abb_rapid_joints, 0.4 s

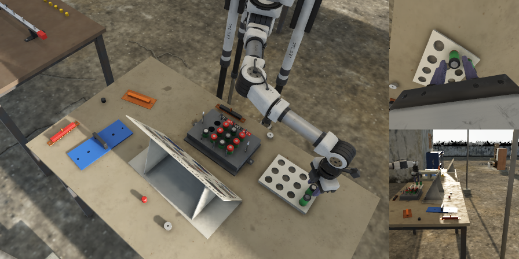R joints -6 92 -96 67 -86 85 -47, 736 404 868, 1 0 -100, 87 50 0, 38. Torso joints 628. Base. Camera 1340 180 1839, -54 -22 -81, -42 91 3
MoveAbsJ [-6.0,92.3,-96.2,67.1,-85.9,85.3,-47.2], vmax, fine, tool0;
g_MoveTo 37.8;
Set_torso [627.8];
Set_base [0.0,0.0,0.0];

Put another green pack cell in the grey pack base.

MoveAbsJ [-6.0,91.7,-96.6,67.1,-86.3,84.6,-47.2], vmax, fine, tool0;
g_MoveTo 0.0;
